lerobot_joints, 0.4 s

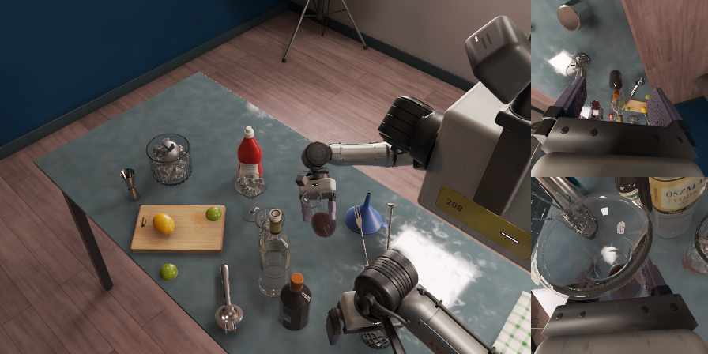R joints -46 1 54 125 90 -91 -65, 112 -391 165, 54 59 -59, 54 -79 -30, 61. L joints 87 14 -77 105 89 -96 143, 443 -42 431, 1 -11 -99, 80 -60 8, 94. Torso joints 504. Base. Camera 875 146 1277, -50 -49 -72, -70 72 0
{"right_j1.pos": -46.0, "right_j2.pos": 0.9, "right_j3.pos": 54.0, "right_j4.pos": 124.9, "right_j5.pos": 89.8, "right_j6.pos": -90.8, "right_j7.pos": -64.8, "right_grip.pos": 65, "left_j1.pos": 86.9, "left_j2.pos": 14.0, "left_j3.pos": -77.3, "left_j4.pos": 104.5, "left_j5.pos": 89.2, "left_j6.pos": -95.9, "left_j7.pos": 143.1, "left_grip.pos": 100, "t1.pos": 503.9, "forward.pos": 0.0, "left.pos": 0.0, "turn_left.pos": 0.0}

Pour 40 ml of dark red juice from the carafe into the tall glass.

{"right_j1.pos": -46.1, "right_j2.pos": 1.9, "right_j3.pos": 54.2, "right_j4.pos": 126.8, "right_j5.pos": 87.7, "right_j6.pos": -90.2, "right_j7.pos": -46.7, "right_grip.pos": 55, "left_j1.pos": 86.9, "left_j2.pos": 13.9, "left_j3.pos": -77.3, "left_j4.pos": 104.5, "left_j5.pos": 89.2, "left_j6.pos": -95.9, "left_j7.pos": 143.1, "left_grip.pos": 100, "t1.pos": 503.9, "forward.pos": -0.1, "left.pos": 0.0, "turn_left.pos": 0.0}
